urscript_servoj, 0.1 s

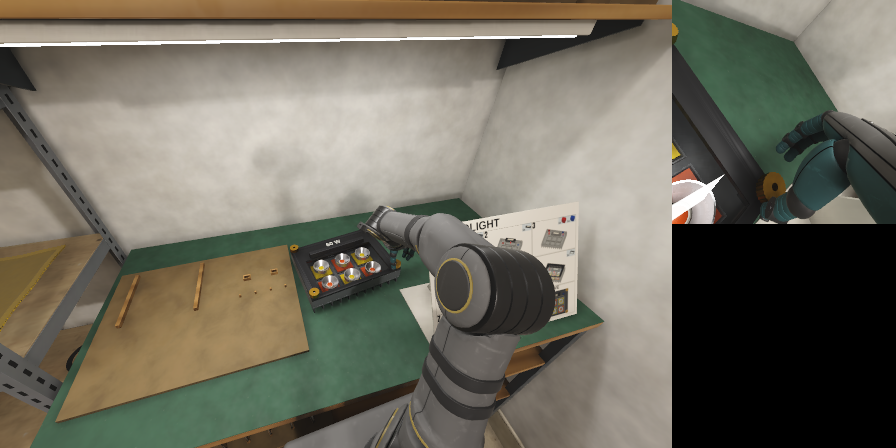R joints 58 19 46 108 -60 52 92, 463 -206 77, 0 0 -100, 31 -95 0, 47, tips 3 6 104, 18 65 105, 4 65 105. Torso joints 494. Base. Camera 21 132 619, 75 -24 -62, -31 -95 0
servoj([1.0081, 0.3282, 0.8071, 1.8918, -1.0423, 0.9157, 1.6131])
rq_move(108)
set_thumb([0.003, 0.006, 0.104])
set_index([0.018, 0.065, 0.105])
set_middle([0.004, 0.065, 0.105])
set_torso([0.494])
set_base([0.000, 0.000, 0.0000])

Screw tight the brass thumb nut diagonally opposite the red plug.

servoj([0.9884, 0.3763, 0.7904, 1.8362, -1.0634, 0.9331, 1.6031])
rq_move(103)
set_thumb([0.014, 0.005, 0.105])
set_index([0.018, 0.065, 0.106])
set_base([0.000, 0.000, 0.0001])
